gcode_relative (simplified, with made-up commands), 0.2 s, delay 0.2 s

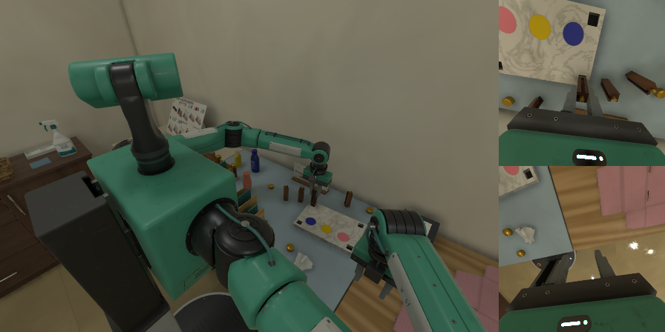R 306 -441 201, 1 0 -100, -5 -100 0, 50. L 631 -105 90, 1 0 -100, -9 100 0, 19. Base. Camera -91 -458 772, 57 60 -56, 70 -71 -6

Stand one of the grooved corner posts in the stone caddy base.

T2 G91 G1 X0.0 Y0.2 Z-0.8 A0.0 B0.0 C0.0 S0.0
